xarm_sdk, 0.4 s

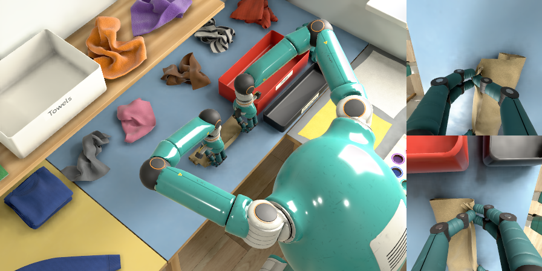R 444 -159 29, -4 0 -100, -100 -1 4, 0, tips 0 -6 144, 12 6 146, -12 4 145. L 442 25 28, -3 -1 -100, 100 1 -3, 0, tips 0 6 143, 12 -7 145, -12 -7 145. Base. Camera -223 768 1614, 39 -41 -82, -76 -65 -4
right.set_servo_cartesian([444.4, -158.6, 28.8, 177.6, 0.1, -89.6])
right.set_gripper_position(0)
right.move_thumb(0.0, -6.0, 143.7)
right.move_index(11.5, 6.1, 145.8)
right.move_middle(-11.5, 3.7, 145.1)
left.set_servo_cartesian([442.5, 24.6, 28.0, -178.1, 0.5, 90.6])
left.set_gripper_position(0)
left.move_thumb(0.0, 5.9, 143.2)
left.move_index(11.5, -6.6, 145.0)
left.move_middle(-11.5, -6.6, 145.4)
base.move(0.0, 0.0, 0.0)

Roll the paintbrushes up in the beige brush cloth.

right.set_servo_cartesian([441.9, -159.1, 28.4, 177.6, 0.1, -89.6])
right.move_thumb(0.0, -7.5, 143.7)
right.move_index(11.5, 7.1, 145.2)
right.move_middle(-11.5, 6.7, 145.1)
left.set_servo_cartesian([439.8, 24.1, 27.0, -178.1, 0.6, 90.6])
left.move_thumb(0.0, 8.0, 143.7)
left.move_index(11.5, -8.1, 145.0)
left.move_middle(-11.5, -8.1, 145.4)
